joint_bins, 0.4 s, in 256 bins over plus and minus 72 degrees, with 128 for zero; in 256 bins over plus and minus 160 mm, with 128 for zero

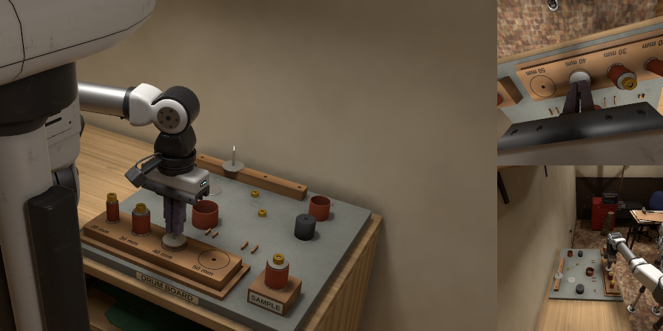R joints -68 91 89 143 89 89 105, 534 -17 892, 0 0 -100, 1 100 0, 5. Torso joints 629. Base. Camera -163 -486 1455, 80 38 -46, 46 -89 7

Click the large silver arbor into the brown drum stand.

128 127 129 128 130 128 128 0 127 128 128 128
